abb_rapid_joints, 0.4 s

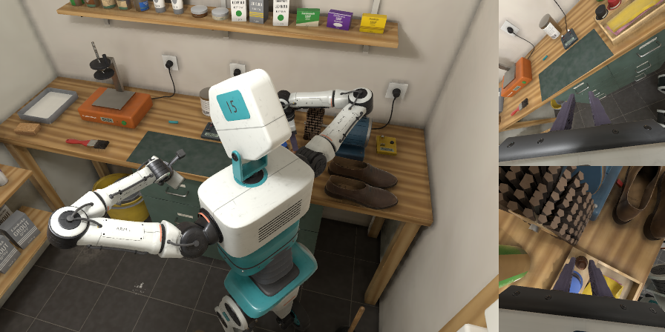R joints -16 107 11 121 -83 91 -20, 311 -442 76, -15 -20 -97, -81 59 0, 33. L joints 142 55 -124 142 83 -48 16, 406 110 184, 53 -37 -76, -84 -33 -42, 33. Torso joints 377. Base. Camera -486 425 1149, 55 -42 -72, -62 -78 -3
T_ROB_R: MoveAbsJ [-15.5,106.9,11.4,121.1,-83.2,91.3,-19.8], vmax, fine, tool0;
T_ROB_R: g_MoveTo 32.8;
T_ROB_L: MoveAbsJ [142.3,54.7,-124.3,142.0,82.7,-48.1,15.7], vmax, fine, tool0;
T_ROB_L: g_MoveTo 33.4;
Set_torso [376.7];
Set_base [0.0,0.0,0.0];

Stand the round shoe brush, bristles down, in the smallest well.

T_ROB_R: MoveAbsJ [-14.1,107.3,11.9,120.9,-81.8,92.7,-20.1], vmax, fine, tool0;
